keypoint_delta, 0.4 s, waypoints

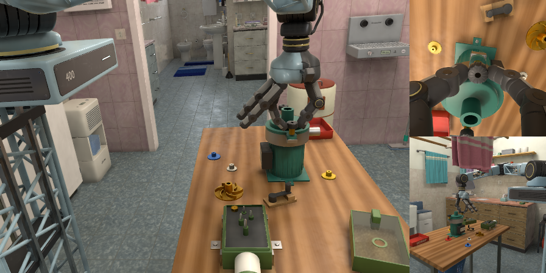R 202 297 756, 0 100 0, -100 0 -2, 22, tips 0 -24 175, 30 125 156, 0 22 179, -30 126 156. Base. Camera 488, -3 39 92, 100 7 0

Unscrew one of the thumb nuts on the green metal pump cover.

R499500501479501515522501482t500509497i500501499m500495498r500500500 B500500500
